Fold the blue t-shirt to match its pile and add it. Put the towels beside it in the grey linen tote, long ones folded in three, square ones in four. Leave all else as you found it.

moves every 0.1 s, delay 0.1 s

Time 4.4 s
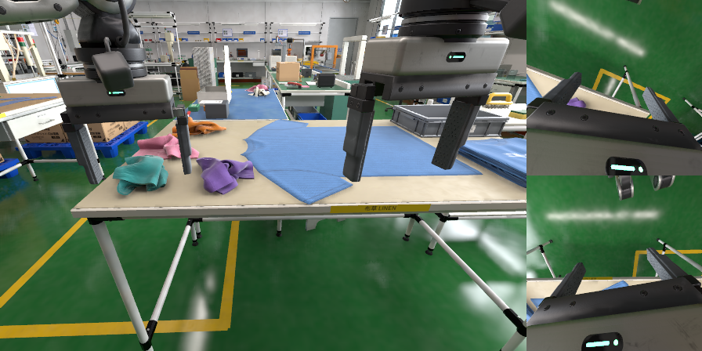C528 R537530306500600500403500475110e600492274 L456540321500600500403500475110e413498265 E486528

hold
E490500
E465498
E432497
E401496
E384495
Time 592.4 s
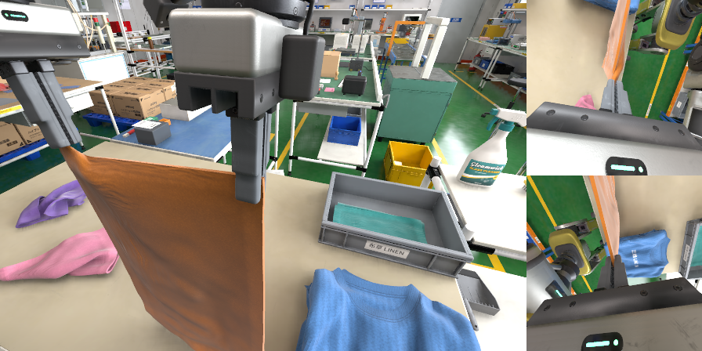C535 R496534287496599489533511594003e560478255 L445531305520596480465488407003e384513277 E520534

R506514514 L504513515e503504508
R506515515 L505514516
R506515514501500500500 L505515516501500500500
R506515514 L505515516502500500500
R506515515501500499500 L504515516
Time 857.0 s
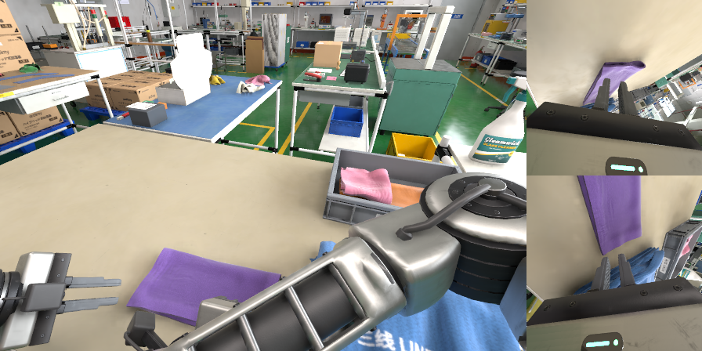C534 R496594285529578555515440578016e546535280 L438596302558569542502447585017e378532217 E520534

R504482505497498510500e523474500 L508491508498514507500
R504482504497499510500e525482499 L508491507498514507500
R505483504497499509500 L508492508498514507500
R505483504497498509500 L508492508498514507500
R505483504497498509500 L508491508499514507500
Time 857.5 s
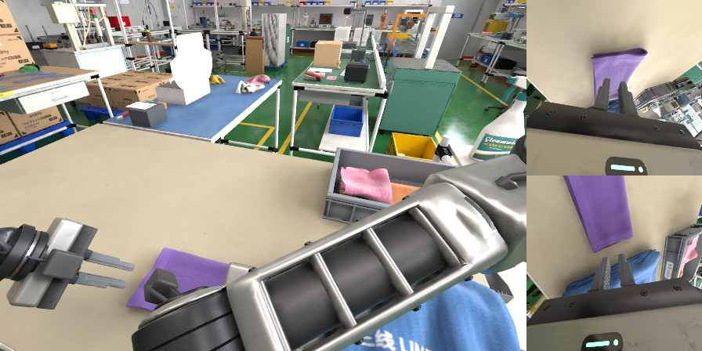C534 R499585287513585551522447582016e560526279 L442592306557578524530453583017e374532233 E520534

R505483505497499510500 L507491508499514507500
R506483505498498509500 L508492507498514507500
R512485505498496507500 L513494506499513508500
R519487505497494505500 L518496505501513508500
R522488506497493504500 L521498504502513508500
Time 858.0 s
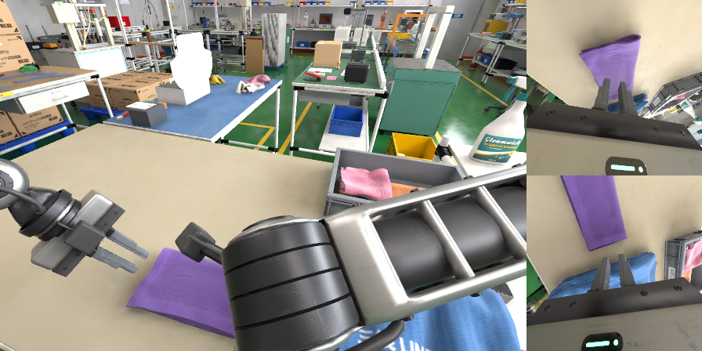C534 R504576290498588547524455586016e577525275 L448588309550586509556460572017e374532250 E520534

R522487506498492504500 L521498504502512507500
R522487506498492504500 L521497504502513507500
R523488505498492503500 L521497504502513508500
R523488506497492503500 L520498504502513508500
R523487506497492504500 L520498504502512508500
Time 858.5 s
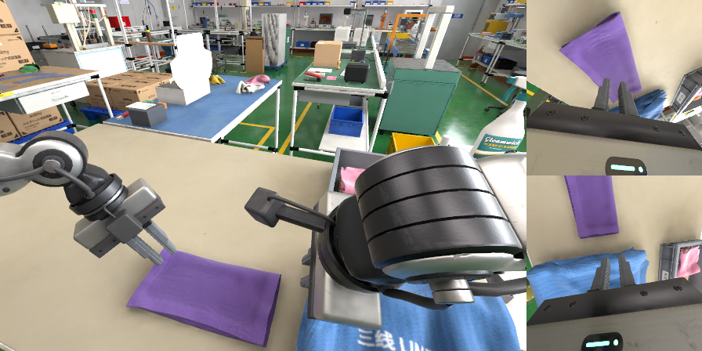C535 R516570293485590542513460591016e596526265 L459587312539592502577467555017e378533270 E520534

R523487506498493504500 L520497504502513507500
R523488505498493504503 L521497503502513507505
R522491504499492503500 L521500499502513507500
R523494504500492503507 L522502495502513507505
R523495504501492503500 L523503492503513507500
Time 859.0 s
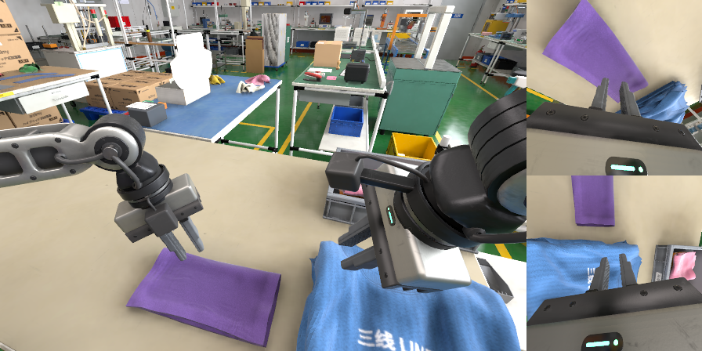C534 R529564296473589537503463593023e610528252 L470587312526597497591477534027e388534288 E520534

R523495504501491502504 L523503491503513507505
R522495503501491502500 L523504492502513507500e529497530
R523496503501492503504 L523504492502513507505
R523495504501492503500 L523504492503513507500
R523495504501492503504 L523503492503514507505
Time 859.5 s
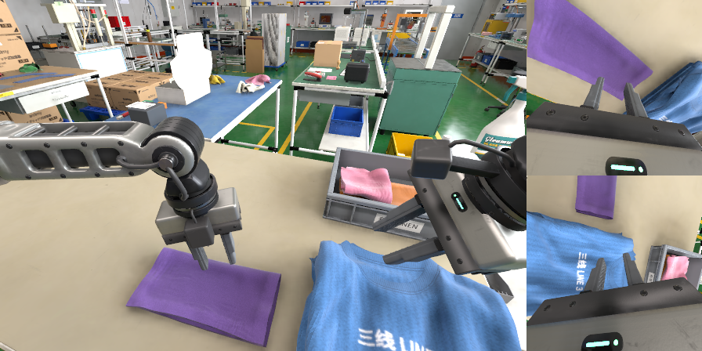C534 R541561298463587533490461591031e618532240 L483588307512599497599488510037e404534304 E520534

R523495504501491503500 L522503492502514507500
R523496503501491503500 L522505492502513507500
R520497502502491502500 L522511491502512505500
R517498501503491501505 L522516491502511504500
R515499501503491501500 L521519491501511504500
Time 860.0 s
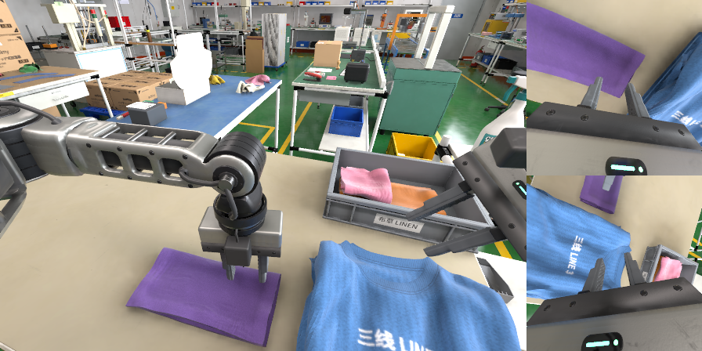C534 R552559299454584529477457587040e622535231 L494593303500600500599500486042e423535314 E520534

R514499501503491502500 L519519492501510504500
R509500500 L512512495501506503500
R504500500501498500500 L504504498500502501500
hold
L500500500
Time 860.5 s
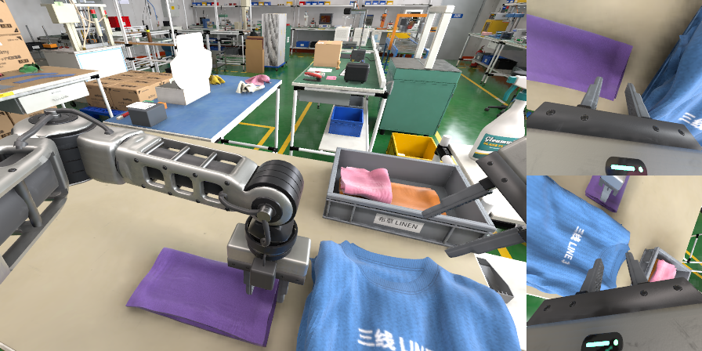C534 R556559299451582528470454584040e623536228 L500598301496600501597504476042e432537316 E520534

L501501500
L500507500501500501500
L500513500501500503500
L500516500501500504500
L500516500501500504500
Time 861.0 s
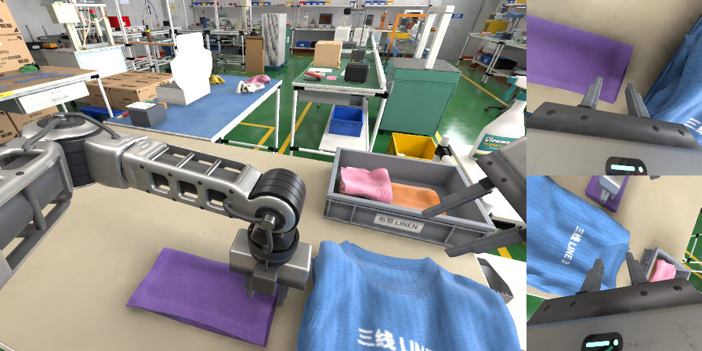C534 R556559299451582528470454584040e623536228 L500603301492600502597508477042e434539316 E520534

L500516500501500503500
L500515500
L500511500
L500507499
L500503500
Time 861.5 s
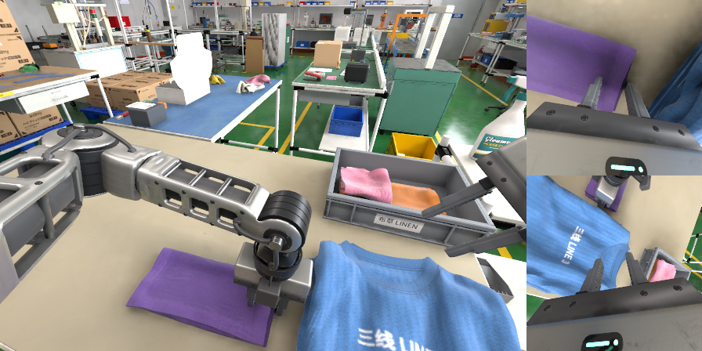C534 R556559299451582528470454584040e623536228 L500609301490599503597511477042e437543317 E520534

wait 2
L498501500
L497501501500500500494
L496501501
L496501501500500500493
L495501501
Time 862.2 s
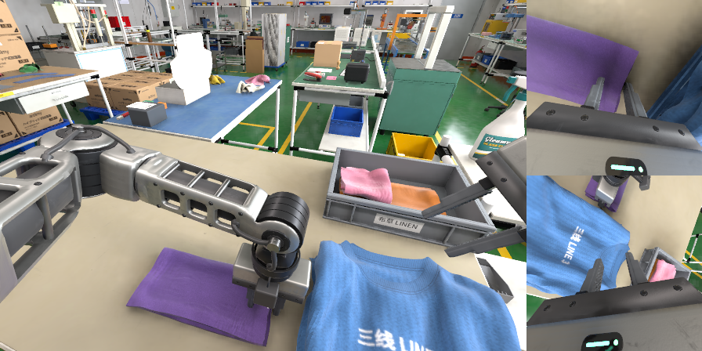C534 R556559299451582528471454584040e623536228 L499609301489599503597511477029e435543316 E520534

L495501501500500500493
L495501501
L495502501499500500494
L495502501
L494502502500500500497
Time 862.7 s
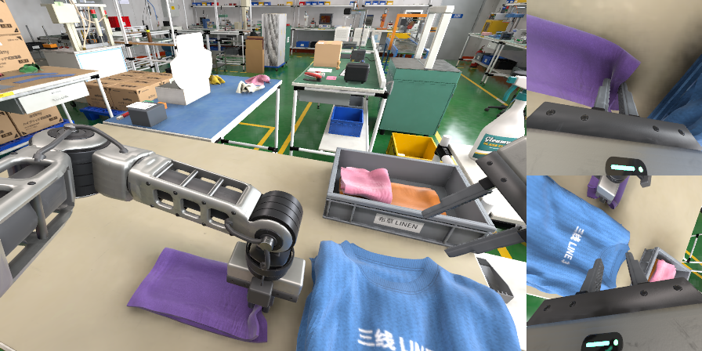C534 R556559299451582528471454584040e623536228 L497609301489599502597511476016e433542316 E520534

hold
hold
hold
L499502500500500500493
L499502500500500500493
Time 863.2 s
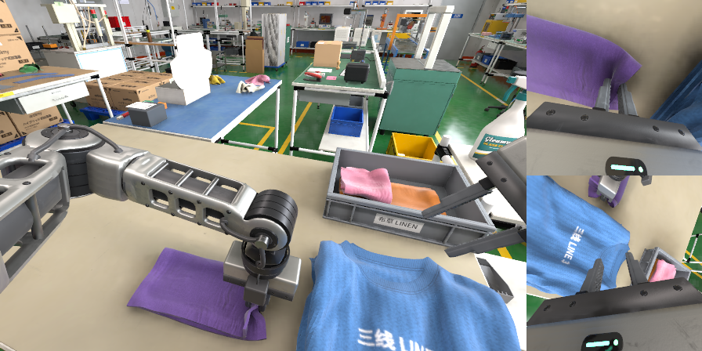C534 R556559299451582528471454584040e623536228 L495609302489599503597511476010e432542316 E520534

L499502500499500500495
L499502500499500500495
L499502500500500500495
hold
hold
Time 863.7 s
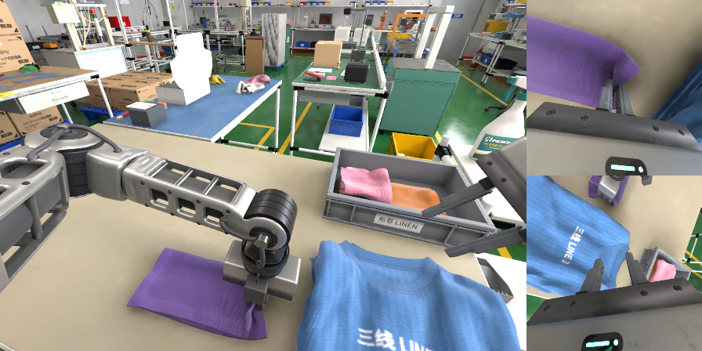C534 R556559299451582528471454584040e623536228 L495609302489599503597511476008e432542316 E520534

hold
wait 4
L500495500500500501500e502495501
L499489500500500502500e502489502
L499485500500500502500e503490501
L499483500500500502500e502491501
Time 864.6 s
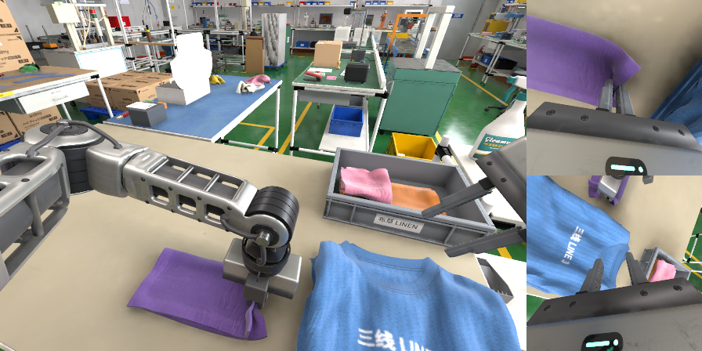C535 R556559299451582528471454584040e623536228 L495606302488599503596513476008e432539316 E520534

L499484500501500502500
L499485500
L500485500500500502500
L499485500500500502500
L499485501500500502500
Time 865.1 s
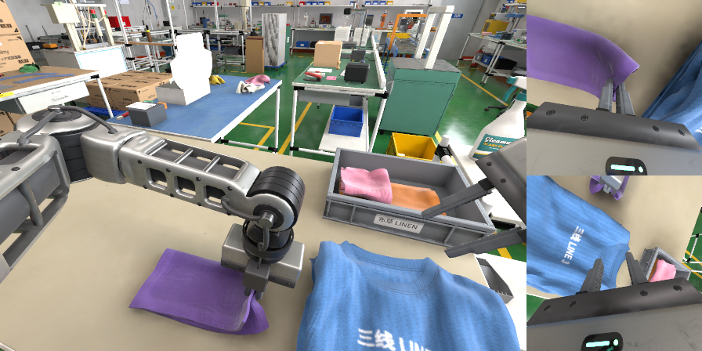C534 R556559299451582528471454584040e623536228 L495598302485599504596516476008e434535317 E520534

L499485501500500502500
L499483500
L497481500
L496480501
L496481501
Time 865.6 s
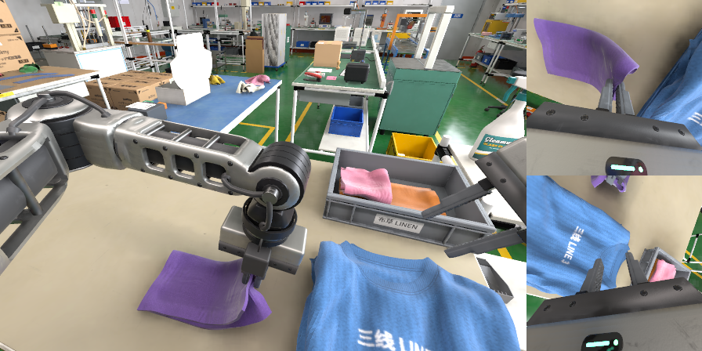C534 R556559299451582528471454584040e623536228 L494589302483598504596517477008e433530316 E520534

L492487502500500498500
L488494503499500495500
L485497504498500494500
L486497504498500494500
L491498502499500496500
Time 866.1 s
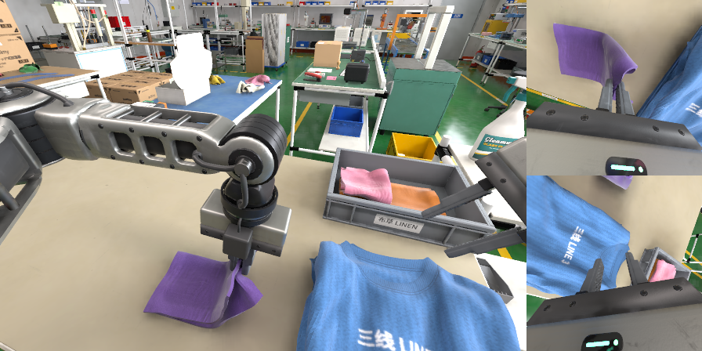C535 R556559299451582528470454584040e623536228 L488584304490599502597511476008e421530313 E520534

hold
hold
hold
hold
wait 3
L495501501499500497500
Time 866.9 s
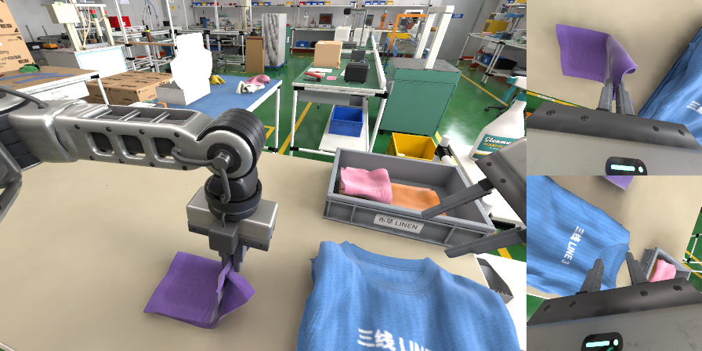C534 R556559299451582528471454584040e623536228 L487583304492600502597508476008e419530312 E520534

L490501502499500493500
L487502503498500491500
L488502503498500492500
L488502502498500493500
L488502503498500493500
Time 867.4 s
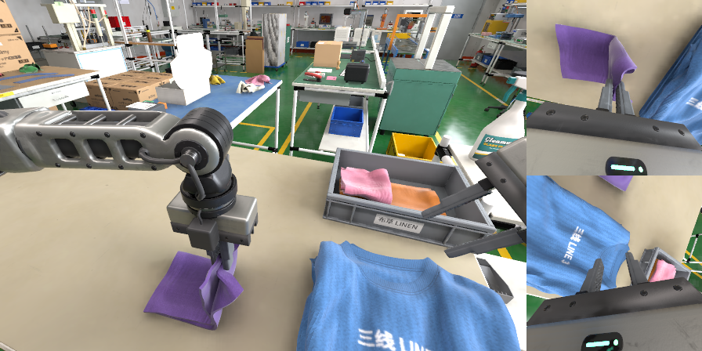C534 R556559299451582528471454584040e623536228 L481584305504600499597496476008e406532305 E520534

L487503503498500493500
L486504503499500494500
L486505503499500495500
L487505504499500495500
L486505504498500495500
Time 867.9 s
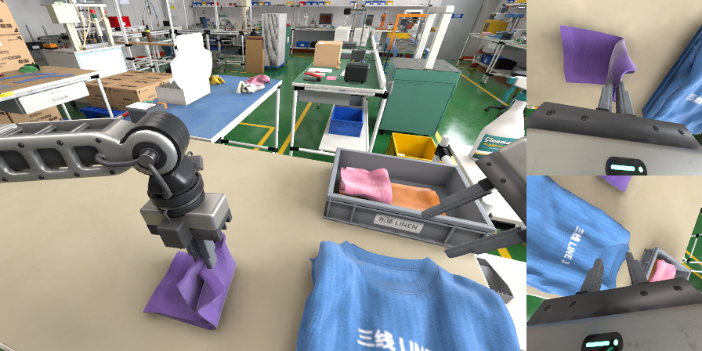C534 R556559299451582528471454584040e623536228 L474586307515599496596484477008e394534295 E520534

L486504503499500495500
L486504503499500495500
L486505503499500495500
L486507504498500495500
L487510503498500494500
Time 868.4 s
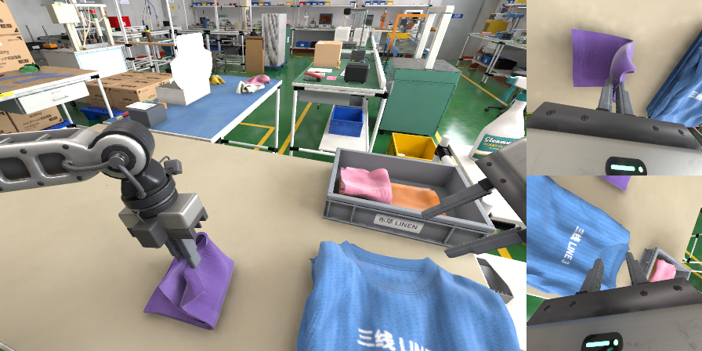C534 R556559299451582528471454584040e623536228 L467589308524597494594475477008e386535284 E520534

L487511503498500493500
L487511503499500493500
L487510504499500493500
L487510504499500494500
L487512503498499494500
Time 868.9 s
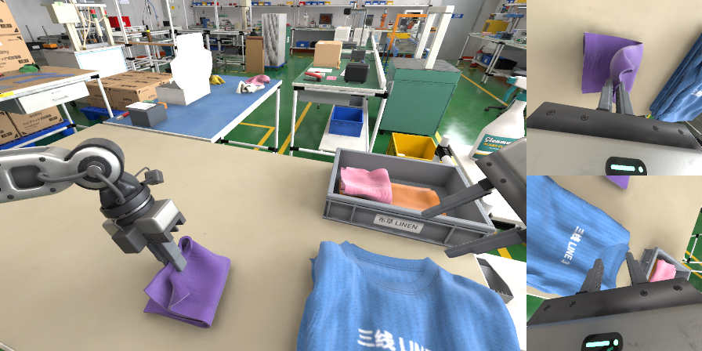C534 R556559299451582528471454584040e623536228 L460594310536593491590463478008e380534275 E520534

L488514502498500494500
L488514503498500493500
L489513503499500494500
L493509502499500496500
hold
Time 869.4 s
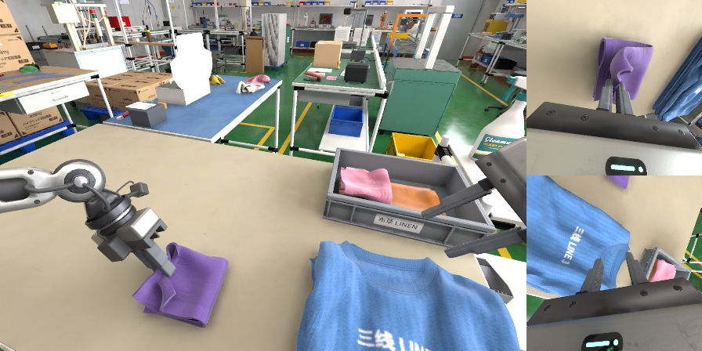C534 R556559299451582528471454584040e623536228 L454601312546588489586453479008e378534270 E520534

hold
hold
hold
L499500500500500500510
L499500500500500500518
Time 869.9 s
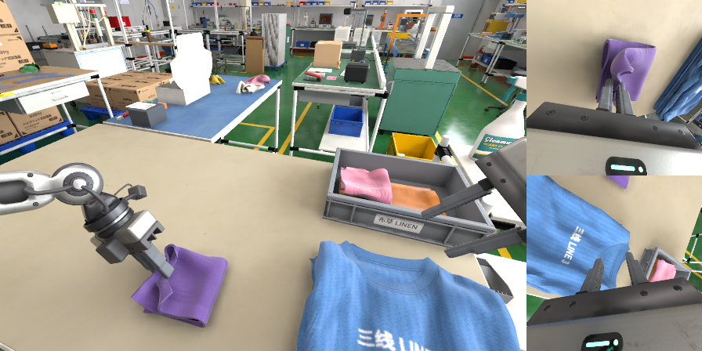C534 R556559299451582528471454584040e623536228 L453602312546588488585452479018e378534270 E520534

L499500500
L498499500
L495499501500500499500
L491498503
L489499503500500499500
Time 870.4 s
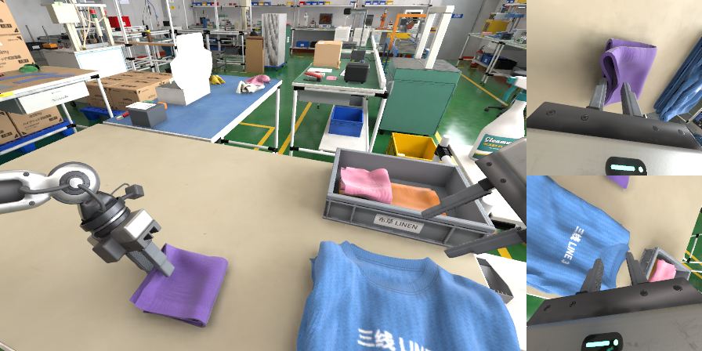C534 R556559299451582528470454584040e623536228 L451601312547587488585451479026e377533268 E520534

L489498503500500499500
L487497503499500498500
L486496503499500498500
L485496504499500498500
L485495504500500498500
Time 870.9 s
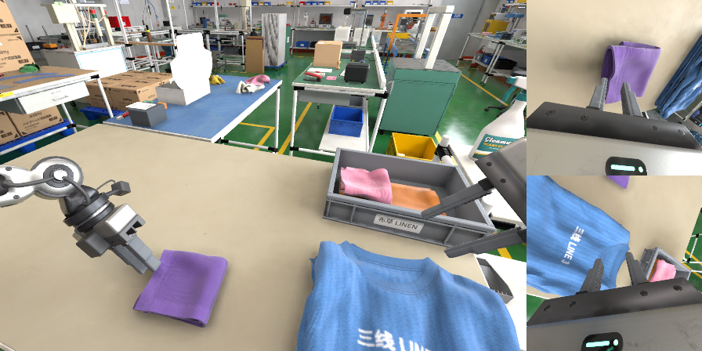C534 R556559299451582528471454584040e623536228 L444600314550586488583449480026e376532265 E520534

L487493503
L490491502e498501495
L492490502e499502496
L492490503e499502496
L491490503
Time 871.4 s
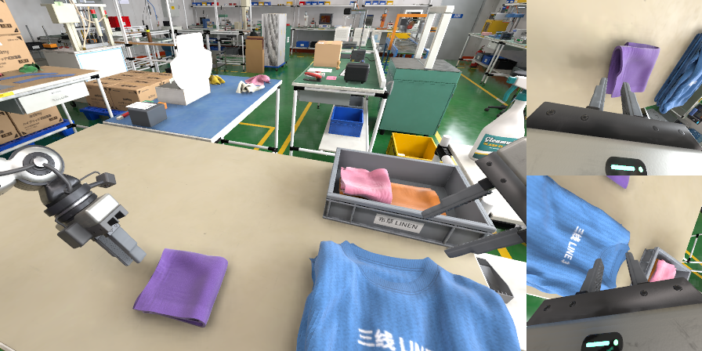C534 R556559299451582528471454584040e623536228 L438595315551585488583448480026e375532261 E520534

L491490502
L492491502
L493491502
L495494502
hold
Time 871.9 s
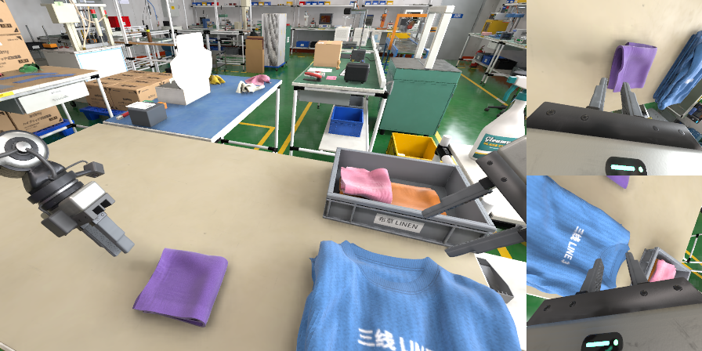C534 R556559299451582528471454584040e623536228 L434590317551585488583448480026e375532259 E520534

L500500500
hold
R497501500500499500500
R483504501501495498500e496495512
R469507502501491495503e491496525
R461508503502488493500
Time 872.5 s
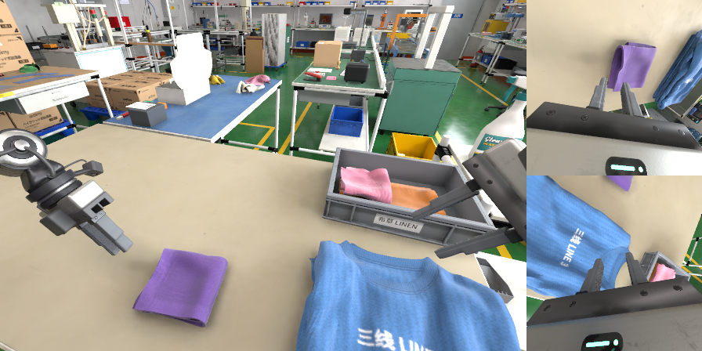C534 R549561300452584525463454581040e621536234 L434590317551585488583448480026e375532259 E520534

R460509503502488493504
R461509503502488494500
R461508503501488494500
R461508503502488494500
R460509502502487494503
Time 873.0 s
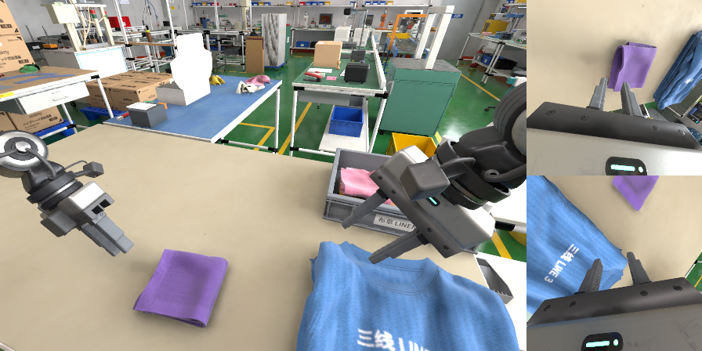C535 R528566301457589518441458569044e610535253 L434591317551585488583448480026e375532259 E520534

R462511503502487494500
R462513503502487494500
R462514503502488494500
R462514504502488494500e467496525
R463515504502487495500
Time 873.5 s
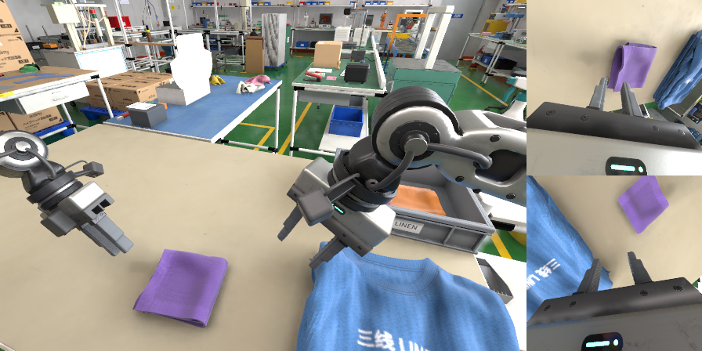C534 R508573303465593511422464551047e592534268 L434590317551585488583448480026e375532260 E520534

R463514504503487495503
R463514503503487494500
R463514503502488494500
R468517504501490495500
R473519505501492496500
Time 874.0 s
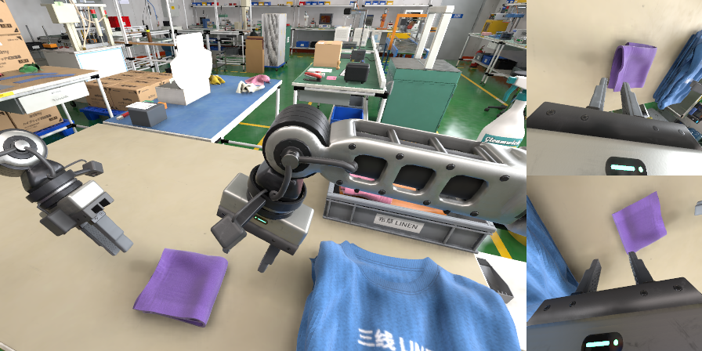C534 R488580305472596507409472531050e572534277 L434590317551585488583448480026e375532259 E520534

R476520505501494497500
R476520504500494497500
R476521504500494497500
R478519504501494497500
R487512503501496498500
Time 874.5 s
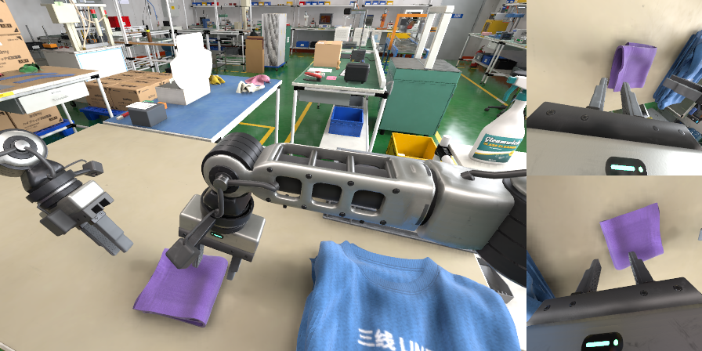C535 R476591307478597505405477520050e556538280 L434590317551585488583448480026e375532259 E520534

R495504501
hold
hold
R499508501
R498516502500499500500
R497520502499499499500
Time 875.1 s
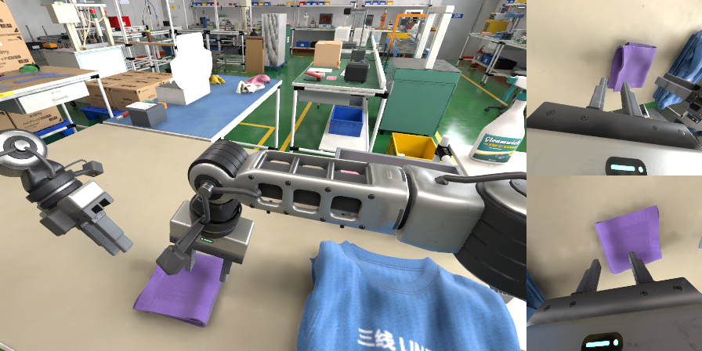C534 R474595308479598505404478518050e553540280 L434590317551585488583448480026e375532259 E520534

R497520501
R497517501
R498514500
R498513500500500499500
R498513501
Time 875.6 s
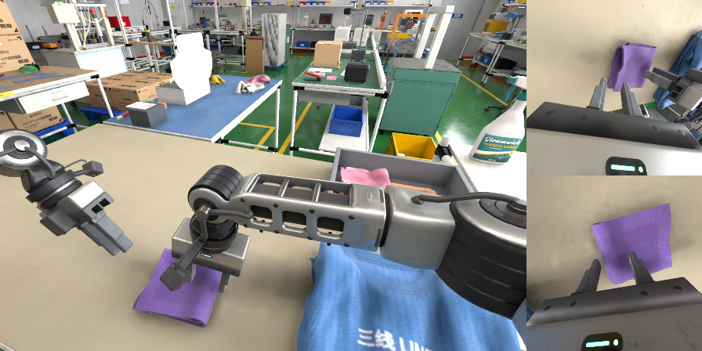C534 R473604308479598504404479518050e550544279 L434590317551585488583448480026e375532259 E520534

R498512501
R499511500
hold
hold
hold
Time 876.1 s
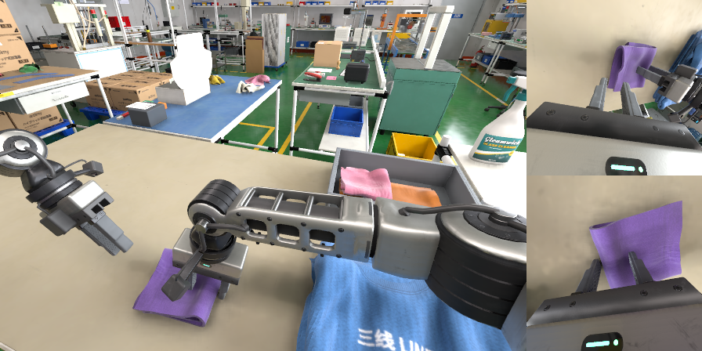C534 R472608308480598504404480518050e549546279 L434590317551585488583448480026e375532259 E520534

hold
R499502500
R498501500500500500494
R498501500
R498501500500500499494
hold
R498502500500500499493
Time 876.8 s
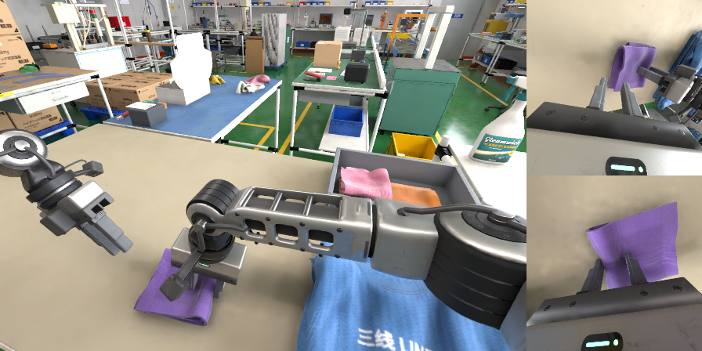C534 R471608308480598504404479518039e548546279 L434590317551585488583448480026e375532259 E520534

R498502501
R498502501500500500494
hold
R499502500500500499494
R497502501
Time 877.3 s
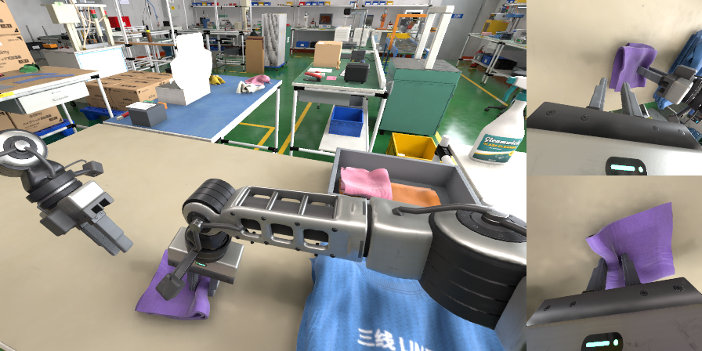C534 R470608309479598504404479518021e547546279 L434590317551585488583448480026e375532260 E520534

R496502501
R497502500500500500497
hold
R500503500
hold
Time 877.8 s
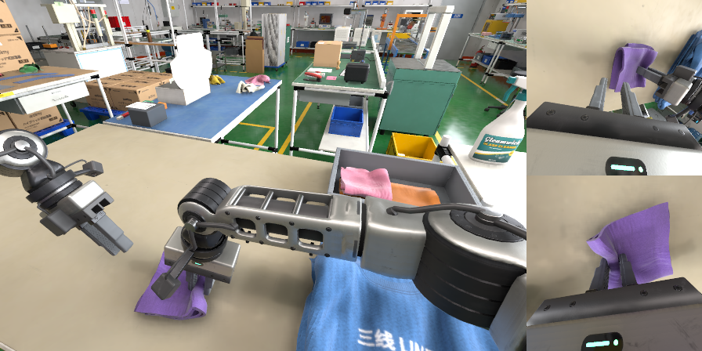C534 R469608309480598504404479518019e546546279 L434590317551585488583448480026e375532260 E520534

hold
R500500500500500500500
hold
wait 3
R500502500500500500490
R500502500500500500490
